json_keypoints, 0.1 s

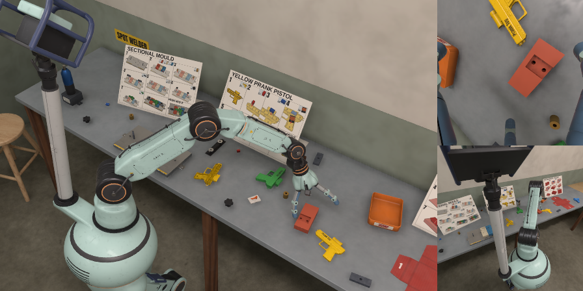R 433 -547 114, 5 -45 -89, -11 89 -45, 142, tips 0 -91 141, 79 46 141, -79 46 141. Base. Camera -671 -901 1444, 59 43 -68, 58 -81 0
{"arm": {"points": [426.8, -492.8, 220.9, 441.6, -618.4, 150.4, 423.6, -474.9, 77.2], "thumb": [0.0, -91.2, 141.0], "index": [78.8, 45.7, 141.0], "middle": [-78.7, 45.7, 140.8]}, "base": [0.0, 0.0, 0.000]}

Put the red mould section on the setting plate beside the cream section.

{"arm": {"points": [428.5, -508.9, 196.9, 444.7, -635.7, 128.9, 425.9, -493.7, 52.9], "thumb": [0.0, -91.4, 140.9], "index": [78.5, 45.3, 141.5], "middle": [-78.4, 45.3, 141.7]}}
